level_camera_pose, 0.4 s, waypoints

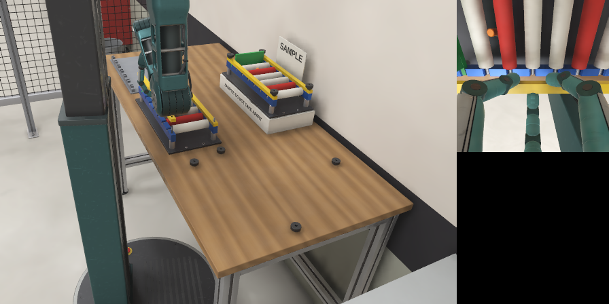R -200 634 1231, 0 100 0, -7 0 -100, 32, tips 0 -30 153, 26 15 153, -12 7 153. Base. Camera 756, 4 57 82, 100 -7 0
R450659558500600500493500400032t500500500i500500500m500500500 B500500500

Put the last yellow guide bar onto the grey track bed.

R450660558501600501493501400017t500503499i496498499m513493493
